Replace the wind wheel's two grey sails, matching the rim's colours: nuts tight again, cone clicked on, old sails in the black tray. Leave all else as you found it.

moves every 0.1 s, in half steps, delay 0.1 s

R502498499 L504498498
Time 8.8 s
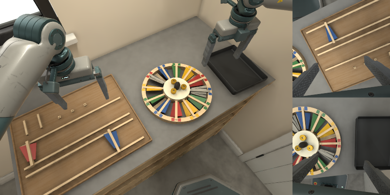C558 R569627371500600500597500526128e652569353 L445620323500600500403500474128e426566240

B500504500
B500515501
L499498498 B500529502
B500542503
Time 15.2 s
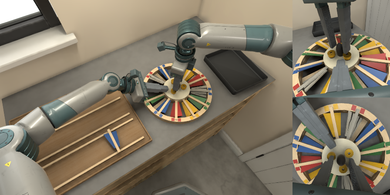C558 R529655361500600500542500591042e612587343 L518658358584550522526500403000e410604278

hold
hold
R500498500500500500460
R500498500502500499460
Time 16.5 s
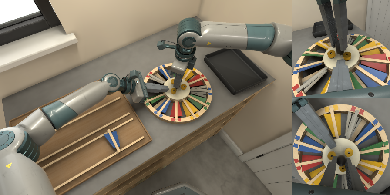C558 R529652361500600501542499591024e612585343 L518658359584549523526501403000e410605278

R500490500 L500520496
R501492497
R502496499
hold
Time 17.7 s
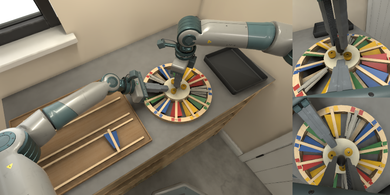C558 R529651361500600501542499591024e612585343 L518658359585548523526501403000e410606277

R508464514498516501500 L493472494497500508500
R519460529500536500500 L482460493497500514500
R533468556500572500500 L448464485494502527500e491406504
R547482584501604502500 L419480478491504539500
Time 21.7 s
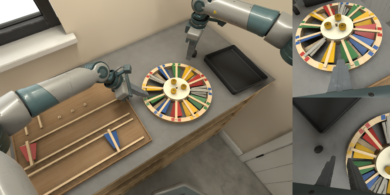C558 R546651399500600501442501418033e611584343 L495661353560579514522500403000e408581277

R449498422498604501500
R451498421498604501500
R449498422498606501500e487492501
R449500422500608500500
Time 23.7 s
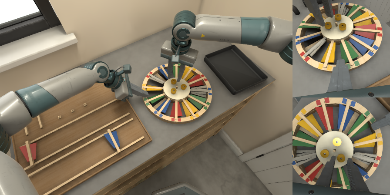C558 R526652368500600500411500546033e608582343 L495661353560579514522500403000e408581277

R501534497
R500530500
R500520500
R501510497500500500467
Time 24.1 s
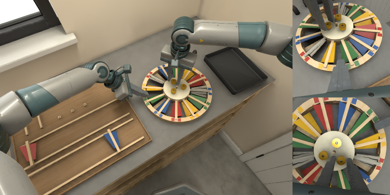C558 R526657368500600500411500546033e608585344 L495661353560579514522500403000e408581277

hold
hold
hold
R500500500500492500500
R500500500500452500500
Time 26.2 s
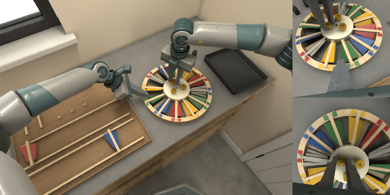C558 R526657368500600500593500463025e607587344 L495661353560579514523500403000e408581277

R500498500500360500500e498500501
R500500500500360500500
R500500500500360500500
R500500500500360500500
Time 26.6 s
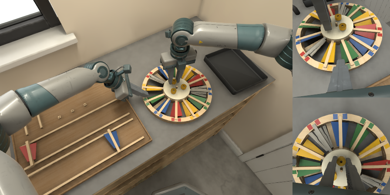C558 R526657368500600500589500545025e607587344 L495661353560579514523500403000e408580277

R500500500500368500500
R500500500500406500500
hold
hold
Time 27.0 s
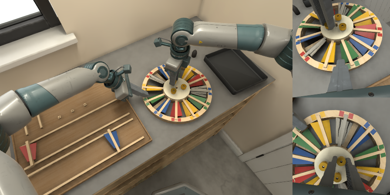C558 R526657368500600500546500589025e607587344 L495661353560579514523500403000e408580277

hold
hold
R500500500500500500510
R500500500500500500508
hold
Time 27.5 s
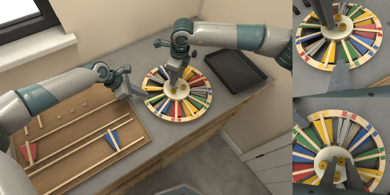C558 R526657368500600500545500589025e607587344 L495661353560579514523500403000e408580277

R501498497
hold
R501490497
R502486499500508500500
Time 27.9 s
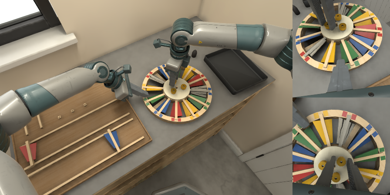C558 R526657368500600500545500589033e607587344 L495661353560579514523500403000e408580277

R500486500501548502500
R502492499501594502500
R501498497500626500500e497496499
R501500497500636500500
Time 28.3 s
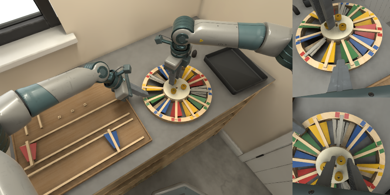C558 R526656368500600500566500575033e608586344 L495661353560579514523500403000e408580277

R499498498500640500500
R500498500500640500500
R500498500500640500500
R502500499500640500500e496496500
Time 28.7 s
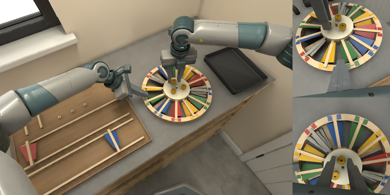C558 R526656368500600500600500490033e607586344 L495661353560579514523500403000e408580277

R502500499501640502500
R502498499501640502500
R501498497499640503500
R499498498498640501500
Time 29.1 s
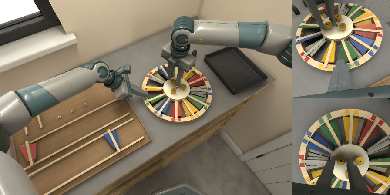C558 R526656368500600501558501419033e608585344 L495661353560579514523500403000e408581277

R499500498500640500500
R500498500500640500500
R502500499500640500500
R502498499500640500500
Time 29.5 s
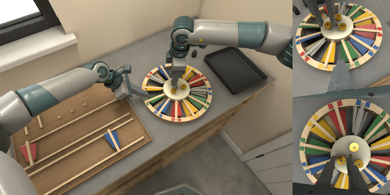C558 R526656368500600500487500401033e607585344 L495661353560579514523500403000e408581277

R502500499500640500500e494492501
R501498497500640500500
R502498499500640500500
R502498499500640500500
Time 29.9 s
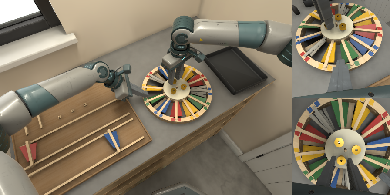C558 R526656368500600500417500445033e607584344 L495661353560579514523500403000e408580277

R500498500500642500500
R500500500500634500500
R499506498500594500500
R502512499
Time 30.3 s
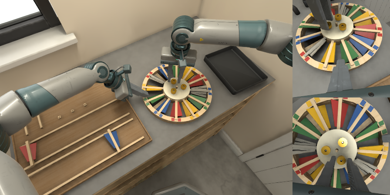C558 R526656368500600500404500526033e607583344 L495661353560579514523500403000e408580277

R501512497
R502506499502502499468
hold
hold
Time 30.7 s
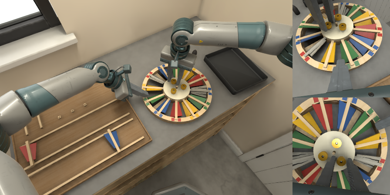C558 R526657368500600500411500546025e607584344 L495661353560579514523500403000e408580277

hold
R500498500500492500500
R500498500500452500500
R500498500500406500500
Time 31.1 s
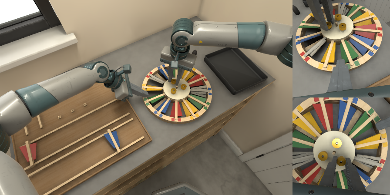C558 R526657368500600500410500543025e607584344 L495661353560579514523500403000e408580277

R500498500500374500500
R500498500500364500500
R500498500500360500500
R500498500500360500500
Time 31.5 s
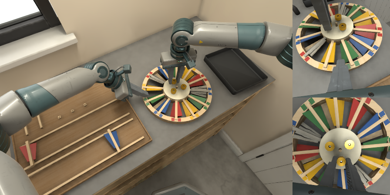C558 R526657368500600500404500471025e607585344 L495661353560579514523500403000e408580277

R500498500500360500500e494496501
R500498500500360500500
R500498500500360500500
R500498500500360500500
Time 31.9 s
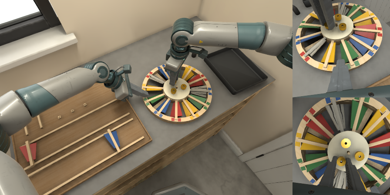C558 R526657368500600500469500405025e607585344 L495661353560579514523500403000e408580277

R500498500500360500500
R500498500500360500500
R500498500500360500500
R500498500500360500500
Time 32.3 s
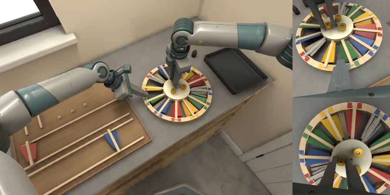C558 R526657368500600500551500414025e608586344 L495661353560579514523500403000e408580277

R500498500500358500500
R500498500500358500500
R500498500500360500500e494500501
R500498500500360500500
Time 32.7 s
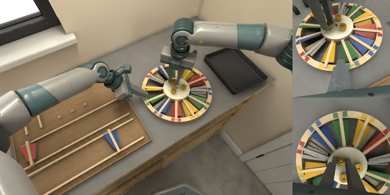C558 R526657368500600500596500473025e608586344 L495661353560579514523500403000e408580277

R500498500500360500500
R500498500500360500500
R500498500500360500500
R500498500500368500500
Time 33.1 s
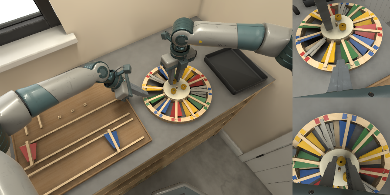C558 R526657368500600500584500555025e607586344 L495661353560579514523500403000e408580277

R500498500501406502500
hold
hold
R500498500500498500500
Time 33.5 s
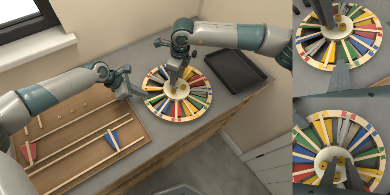C558 R526657368500600500546500589025e608587344 L495661353560579514523500403000e408580277

hold
hold
R500498500500500500510
R500498500500500500508
hold
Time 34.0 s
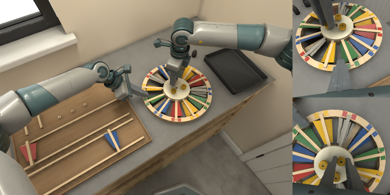C558 R526657368500600500545500589033e607587344 L495661353560579514523500403000e408580277

R501500497
R501498497
R501494497
R502488499500508500500
R502488499500548500500
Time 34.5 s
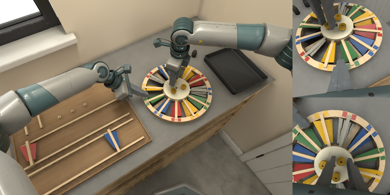C558 R526657368500600500545500589033e607587344 L495661353560579514523500403000e408580277

R502492499500594500500e496490500
R501496497500626500500
R499498498500638500500
R499498498500640500500
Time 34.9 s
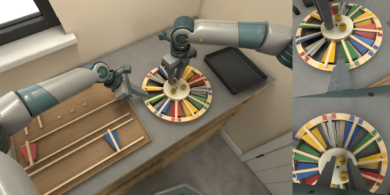C558 R526656368500600500585500552033e607585344 L495661353560579514523500403000e408581277

R500498500500640500500
R502500499500640500500
R502500499500640500500
R502500499500640500500
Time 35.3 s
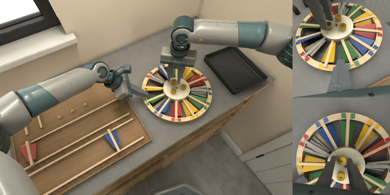C558 R526656368500600500595500469033e607585343 L495661353560579514523500403000e408581277

R502498499500640500500
R502498499500640500500
R502498499500640500500
R501500497500640500500
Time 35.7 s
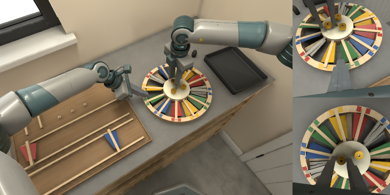C558 R526656368500600500529500404033e607584343 L495661353560579514523500403000e408581277

R499500498500640500500
R499500498500640500500e496494502
R500498500500640500500
R502498499502640499500
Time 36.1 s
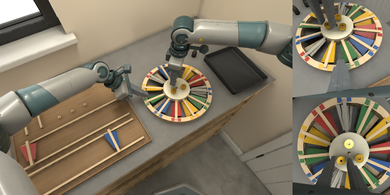C558 R526656368500600500456500410033e607584343 L495661353560579514523500403000e408581277

R502500499502640499500
R501500497500640500500
R499498498501640502500
R500498500501640502500e496492500
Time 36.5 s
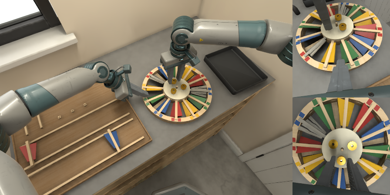C558 R526656368500600500403500474033e607583344 L495661353560579514523500403000e408580277

R500500500500632500500
R502504499500594500500
R501510497
hold
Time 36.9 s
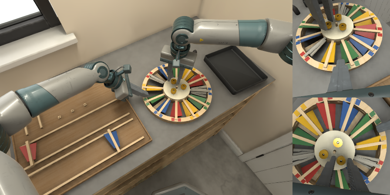C558 R526656368500600500410500543033e607582343 L495661353560579514523500403000e408581277

R501504497500502500468
hold
hold
hold
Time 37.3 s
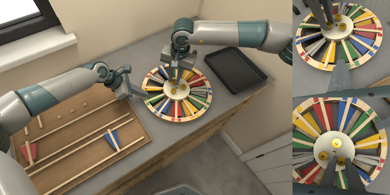C558 R526657368500600500411500546025e607582343 L495661353560579514523500403000e408581277

R500500500500492500500
R500500500500452500500
R500500500500408500500
R500500500500374500500
R500500500500364500500
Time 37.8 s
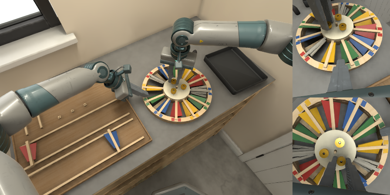C558 R526657368500600500403500522025e607583343 L495661353560579514523500403000e408581277

R502500499500360500500
R502500499500360500500
R502500499500360500500
R500500500500360500500e494500501
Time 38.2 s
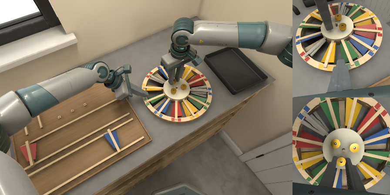C558 R526657368500600500425500434025e608585344 L495661353560579514523500403000e408581277

R500500500500360500500
R499500498500360500500
R500500500500360500500
R500500500500360500500
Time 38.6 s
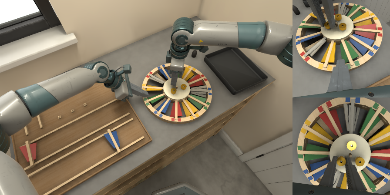C558 R526657368500600500490500401025e607584344 L495661353560579514523500403000e408580277

R500500500500360500500
R500500500500360500500
R500500500500358500500
R500500500500358500500
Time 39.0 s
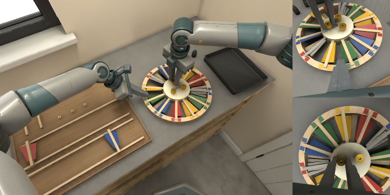C558 R526657368500600500576500435025e607585344 L495661353560579514523500403000e408580277

R500500500500360500500e496500500
R500500500500360500500
R500500500500360500500
R500500500500360500500
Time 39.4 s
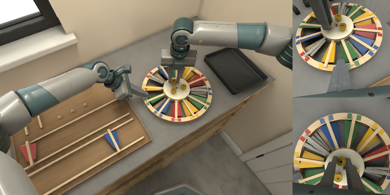C558 R526657368500600500599500515025e607586344 L495661353560579514523500403000e408581277

R500500500500360500500
R500500500501368502500
R500500500501406502500e498500501
hold
